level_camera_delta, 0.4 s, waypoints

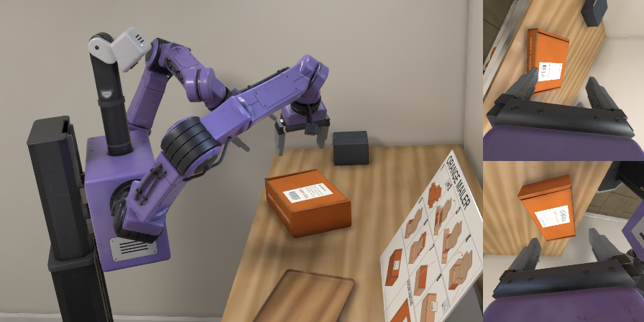R 93 505 1371, -10 91 41, -97 0 -24, 94. L -6 490 1466, 59 73 36, 72 -67 18, 94. Base. Camera 742, -3 36 93, 100 10 0

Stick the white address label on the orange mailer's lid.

done
